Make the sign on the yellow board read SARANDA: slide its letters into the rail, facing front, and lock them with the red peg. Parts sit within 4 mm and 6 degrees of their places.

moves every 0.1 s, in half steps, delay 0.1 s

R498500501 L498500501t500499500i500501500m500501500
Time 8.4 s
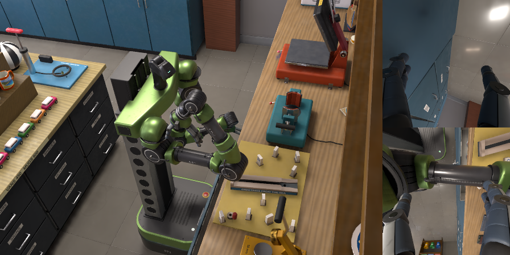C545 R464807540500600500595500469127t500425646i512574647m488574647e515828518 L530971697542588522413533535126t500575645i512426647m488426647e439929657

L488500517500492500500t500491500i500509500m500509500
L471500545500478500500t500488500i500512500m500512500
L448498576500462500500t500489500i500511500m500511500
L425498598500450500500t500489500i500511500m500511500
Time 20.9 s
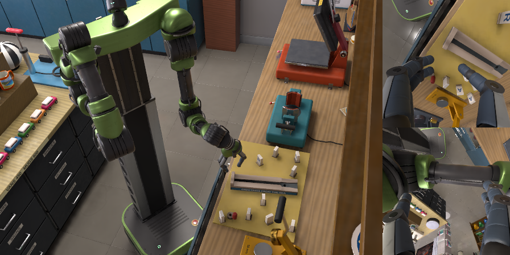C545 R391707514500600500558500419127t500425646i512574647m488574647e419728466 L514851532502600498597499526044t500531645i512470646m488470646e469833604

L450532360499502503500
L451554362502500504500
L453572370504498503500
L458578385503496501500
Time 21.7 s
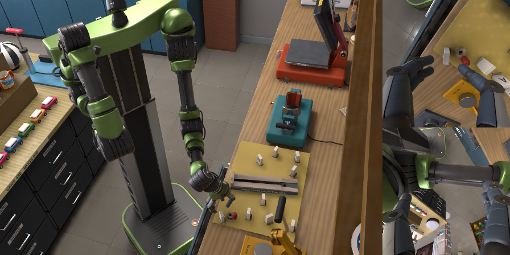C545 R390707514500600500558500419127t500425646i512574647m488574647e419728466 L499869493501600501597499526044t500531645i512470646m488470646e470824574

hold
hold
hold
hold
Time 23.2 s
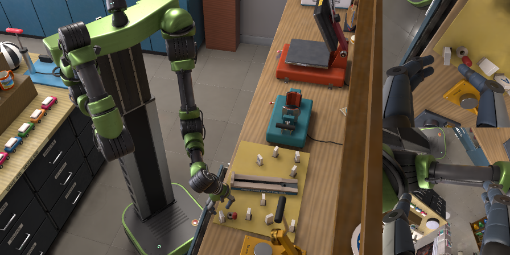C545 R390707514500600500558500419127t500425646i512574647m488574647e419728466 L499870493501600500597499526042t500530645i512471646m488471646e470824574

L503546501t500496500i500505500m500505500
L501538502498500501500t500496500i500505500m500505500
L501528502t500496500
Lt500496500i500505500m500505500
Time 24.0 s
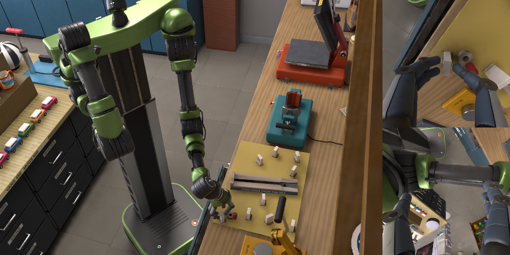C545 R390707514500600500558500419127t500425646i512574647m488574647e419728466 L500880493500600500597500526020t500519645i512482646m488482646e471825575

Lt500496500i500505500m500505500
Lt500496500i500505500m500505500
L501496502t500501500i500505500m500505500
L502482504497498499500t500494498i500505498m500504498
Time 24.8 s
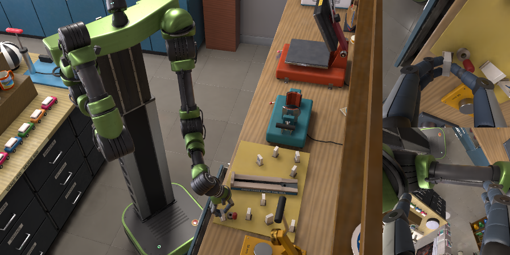C545 R390707514500600500558500419127t500425646i512574647m488574647e419728466 L501875494501600493595501530008t500513644i512488646m488488646e470826578

L556430537431422496500
L567454538434412505500i500526486
L574474538441406515500
L577490536447406523500
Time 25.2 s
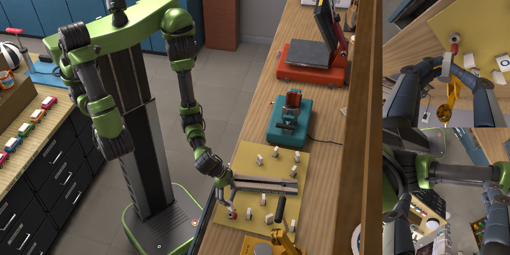C545 R390707515500600500558500419127t500425646i512574647m488574647e418728466 L510863498515590459575517564007t500512643i512488646m488488646e470830592

L577498536452406530500
L578502538457406536500
L578500538459408540500
L580498537460410542500
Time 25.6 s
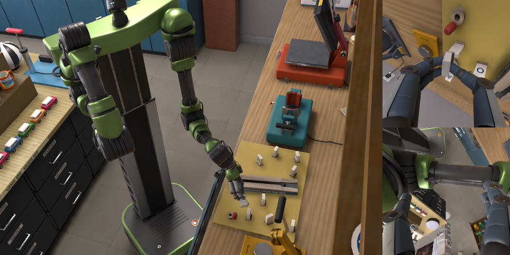C545 R391707514500600500558500419127t500425646i512574647m488574647e419728466 L524862504528579445526548584007t500512643i512488646m488488646e472831597

L579498535461412543500t500472484m500526486
L579500535464414544500
L579500535465414546500
L581500534465414548500
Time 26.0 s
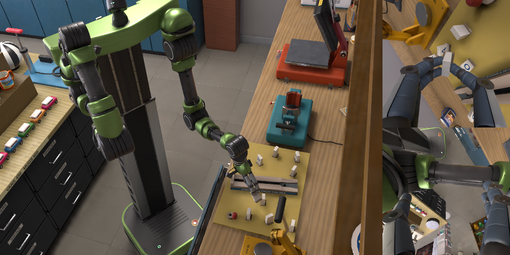C545 R391707514500600500558500419127t500425646i512574647m488574647e419728466 L538861509538575445468566568007t500512643i512488646m488488646e476831597

L581498534468414549500
L581496534471414550500
L579496535474414552500
L581498534477412553500
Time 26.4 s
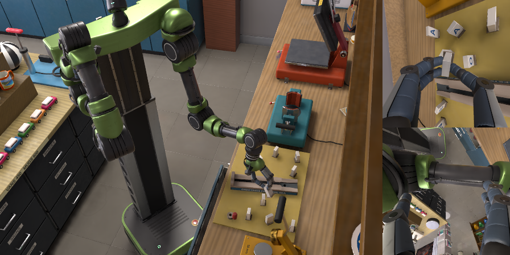C545 R391707514500600500558500419127t500425646i512574647m488574647e418728466 L553862515543577452424559526007t500512643i512488646m488488646e482830596

L582496531482410555500
L582496531490408558500
L581496530498406561500
L581496530509406565500
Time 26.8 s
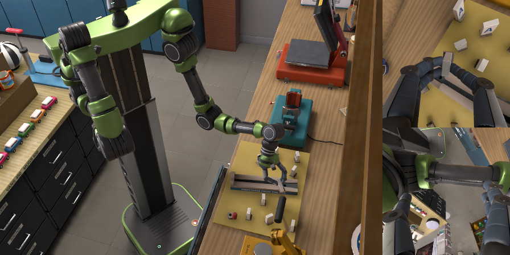C545 R391707514500600500558500419127t500425646i512574647m488574647e418728466 L567862521538586466408530474007t500512643i512488646m488488646e493827594

L581496530516404566500
L581500530521402561500
L581506530521402552500
L574524529515406535500
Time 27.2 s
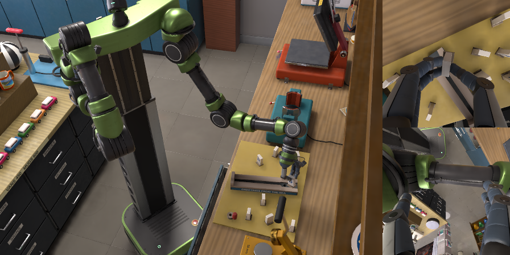C545 R391707514500600500558500419127t500425646i512574647m488574647e418728466 L581862526515598489432502427007t500512643i512488646m488488646e510817588

L564540527508416521500
L544548521504438509500
L525542515501462502500
L508528507
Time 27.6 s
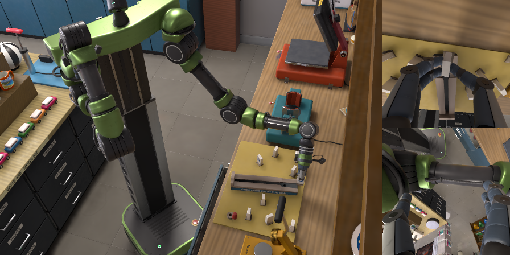C545 R391707515500600500558500419127t500425646i512574647m488574647e418728466 L593868530499600500477500403007t500512643i512488646m488488646e520811586

L502512504
Lt500473485i500527485
hold
hold
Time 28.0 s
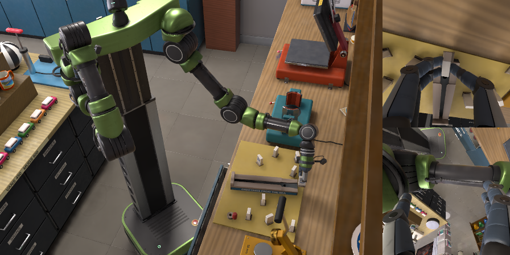C545 R391707515500600500558500419127t500425646i512574647m488574647e418728466 L595871531499600500484500401007t500513644i512488646m488488646e520811587

hold
hold
L496498500
L494496501500498500500
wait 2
L498498501
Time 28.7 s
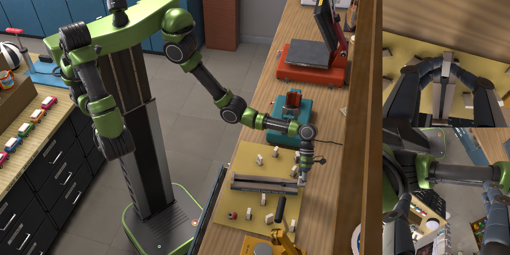C545 R391707515500600500558500419127t500425646i512574647m488574647e419728466 L594871531499600500484500401007t500513644i512488646m488488646e519811587

hold
hold
L498504496513500498500
L495512494522502496500
L488516494521502497500
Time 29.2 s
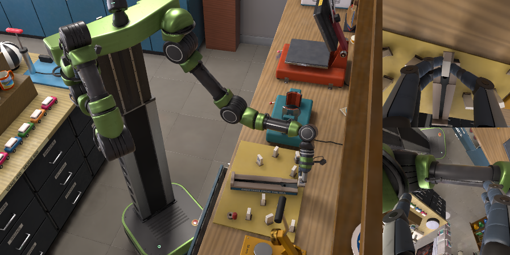C545 R391707515500600500558500419127t500425646i512574647m488574647e418728466 L594872531500600504485503401007t500513644i512488646m488488646e520811587

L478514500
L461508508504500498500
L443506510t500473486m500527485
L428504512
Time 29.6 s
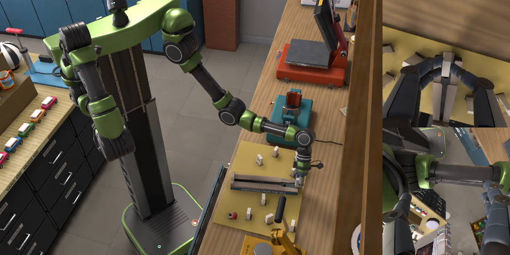C545 R391707514500600500558500419127t500425646i512574647m488574647e419728466 L590875531501599511484511402007t500513644i512488646m488488646e518812585

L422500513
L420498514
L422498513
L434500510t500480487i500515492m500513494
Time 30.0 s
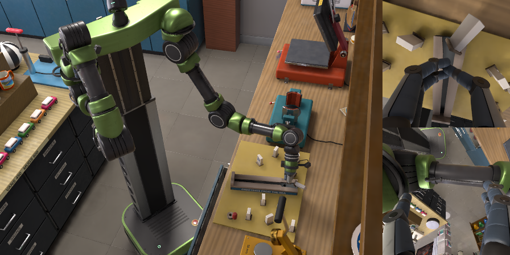C545 R391707515500600500558500419127t500425646i512574647m488574647e419728466 L577875533502599511484511402000t500503640i512500641m488500640e506820589

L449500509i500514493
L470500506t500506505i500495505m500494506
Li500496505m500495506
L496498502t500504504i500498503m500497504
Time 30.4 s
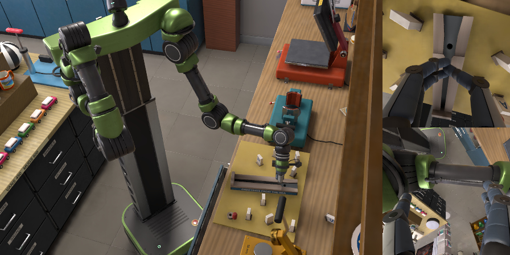C545 R391707514500600500558500419127t500425646i512574647m488574647e419728466 L569875535502599511484511402000t500505642i512497644m488498644e498825593

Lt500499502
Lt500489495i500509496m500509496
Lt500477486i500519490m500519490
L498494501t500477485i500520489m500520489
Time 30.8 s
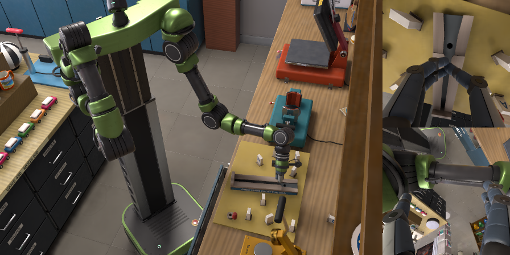C545 R391707514500600500558500419127t500425646i512574647m488574647e419728466 L569875535502599511484511402000t500504644i512497646m488497646e498825593

L498484501t500493494i500505496m500505496
L498472501t500516502i500482501m500482501
L498462501t500529503i500474502m500474502
L498458501t500528503i500477502m500477502
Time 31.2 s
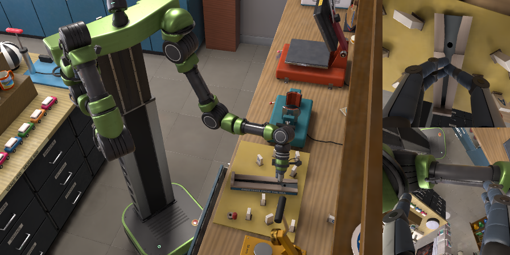C545 R391707514500600500558500419127t500425646i512574647m488574647e419728466 L569872535502599511484511402000t500508643i512492645m488492645e498825592

L498458501i500482501m500482501
L498464501t500506500i500491500m500491500
L499476503
hold
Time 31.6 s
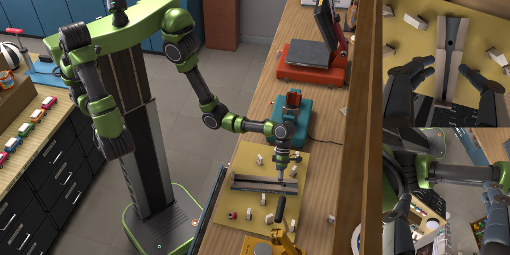C545 R391707514500600500558500419127t500425646i512574647m488574647e419728466 L569866534502599511484511402043t500531645i512471647m488471647e499824592

hold
hold
hold
B500500494
B500500480
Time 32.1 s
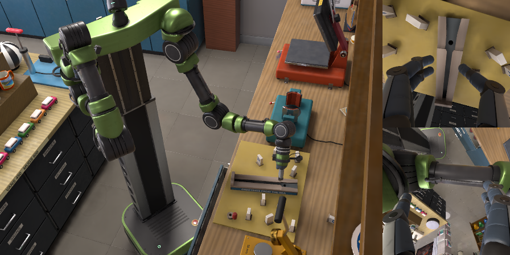C545 R391707515500600500558500419127t500425646i512574647m488574647e419728466 L569865535502599511484511402044t500531645i512470647m488470647e499824592

B500500463
B500500449
B500500439
B500500434
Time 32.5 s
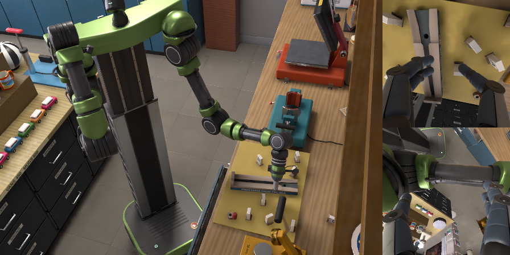C545 R381707517500600500548500412127t500425646i512574647m488574647e405728466 L560865516503599510472511405044t500531645i512470647m488470647e498824583

B500500435
B500500442
B500500452
B500500467
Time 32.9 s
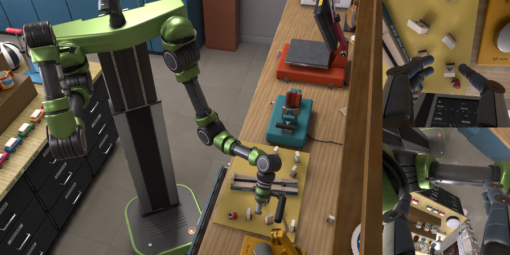C545 R366707524500600500531500405127t500425646i512574647m488574647e380728469 L542865489505599510455511411044t500531645i512470647m488470647e494824566

B500500484
L501500502
hold
hold
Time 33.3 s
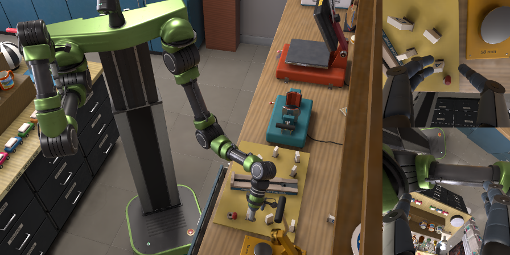C545 R363707526500600500527500404127t500425646i512574647m488574647e372728471 L537865483505599510451511414044t500531645i512470647m488470647e492824561

hold
hold
L498482501t500499501i500501500m500501500
L504464503t500497500i500503500m500503500
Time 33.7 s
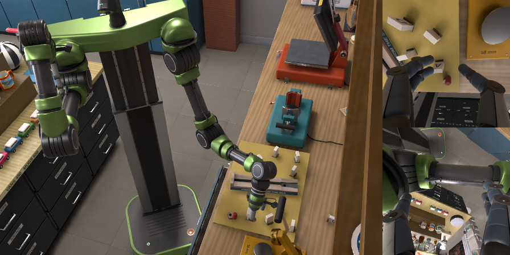C545 R363707526500600500527500404127t500425646i512574647m488574647e372728471 L537865483505599510451511414044t500531645i512470647m488470647e492824561

L520436504497500499500t500500501i500501500m500501500
L543414506496498495500t500499500
L578398509492498493500t500501500
L611394513490496489500
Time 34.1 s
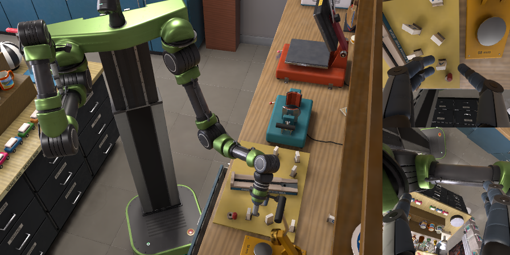C545 R363707526500600500527500404127t500425646i512574647m488574647e372728471 L542854483507599508452510413042t500530646i512471647m488471647e494823559

L632404516488498488500
L641422516487498486500
L644450517487500486500
L646474516487500486500
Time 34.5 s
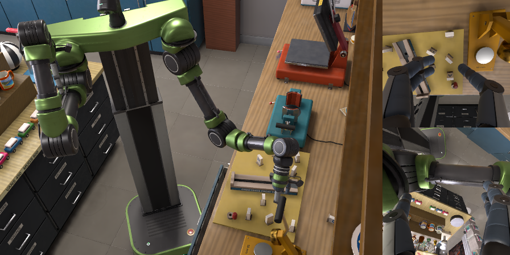C545 R363707526500600500527500404127t500425646i512574647m488574647e372728471 L565838485513599500453507412042t500531646i512471647m488471647e506816556

L646490516486502485500
L646494516486504485500
L646498516486506485500
L643498515486506485500
